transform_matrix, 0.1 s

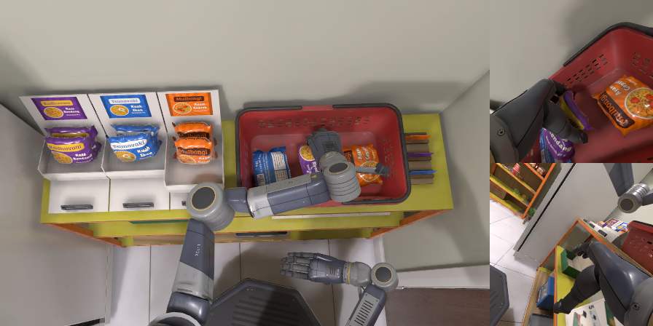R 289 -48 726, -3 50 -87, -6 87 50, 96, tips 16 -18 120, 21 111 121, 4 112 123, -12 112 119, -28 110 98. L 588 -32 931, 2 1 -100, -96 -27 -2, 72, tips 16 8 124, 20 -77 126, 4 -81 125, -13 -75 122, -28 -75 109. Base. Camera 221 106 2061, 26 5 -96, 21 -98 0
right matrix: -0.998 -0.063 -0.030 0.289 -0.070 0.865 0.497 -0.048 -0.006 0.498 -0.867 0.726; gripper: 0.096; thumb: 0.016 -0.018 0.120; index: 0.021 0.111 0.121; middle: 0.004 0.112 0.123; ring: -0.012 0.112 0.119; little: -0.028 0.110 0.098
left matrix: 0.273 -0.962 0.022 0.588 -0.962 -0.273 0.010 -0.032 -0.004 -0.024 -1.000 0.931; gripper: 0.072; thumb: 0.016 0.008 0.124; index: 0.020 -0.077 0.126; middle: 0.004 -0.081 0.125; ring: -0.013 -0.075 0.122; little: -0.028 -0.075 0.109
base: 0.000 0.000 0.000

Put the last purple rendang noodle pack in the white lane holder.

right matrix: -0.998 -0.063 -0.030 0.288 -0.070 0.865 0.496 -0.048 -0.006 0.497 -0.868 0.726; thumb: 0.015 -0.018 0.120; ring: -0.012 0.113 0.119
left matrix: 0.273 -0.962 0.021 0.588 -0.962 -0.273 0.012 -0.029 -0.006 -0.023 -1.000 0.975; gripper: 0.057; thumb: 0.015 0.003 0.125; index: 0.020 -0.075 0.126; ring: -0.013 -0.073 0.122
base: 0.000 0.000 0.001
